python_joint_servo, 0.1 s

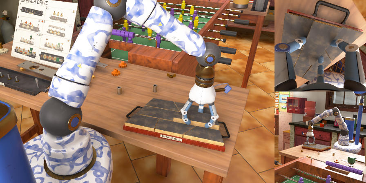R joints 14 36 -48 103 31 56 105, 358 -347 50, 0 0 -100, -100 -2 0, 68, tips 0 -50 146, 31 20 146, -33 21 146. Torso joints 563. Base. Camera -390 -392 627, 79 29 -54, 34 -94 -1
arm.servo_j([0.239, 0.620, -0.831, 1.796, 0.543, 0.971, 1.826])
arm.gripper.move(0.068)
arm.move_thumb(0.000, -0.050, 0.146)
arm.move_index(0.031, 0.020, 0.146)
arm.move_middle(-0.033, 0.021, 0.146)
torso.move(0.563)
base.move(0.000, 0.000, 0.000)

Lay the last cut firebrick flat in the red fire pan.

arm.servo_j([0.238, 0.619, -0.831, 1.799, 0.544, 0.968, 1.825])
arm.gripper.move(0.053)
arm.move_thumb(0.000, -0.036, 0.145)
arm.move_index(0.029, 0.012, 0.144)
arm.move_middle(-0.028, 0.011, 0.144)
